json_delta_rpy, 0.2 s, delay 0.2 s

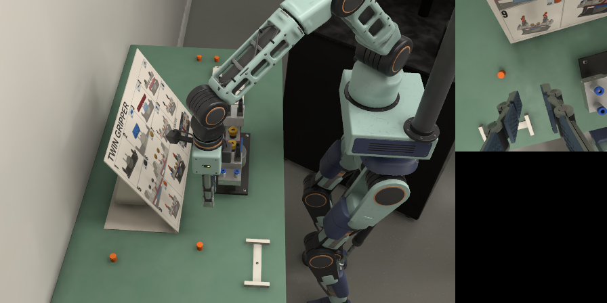R 446 351 145, -1 -1 -100, 0 -100 1, 32. Base. Camera 360 1154 1144, 4 -69 -73, -100 -7 1

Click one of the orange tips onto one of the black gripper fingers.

{"arm": {"position": {"x": 7.5, "y": 19.3, "z": -30.6}, "rotation": {"roll": 0.1, "pitch": 0.2, "yaw": 0.0}}}
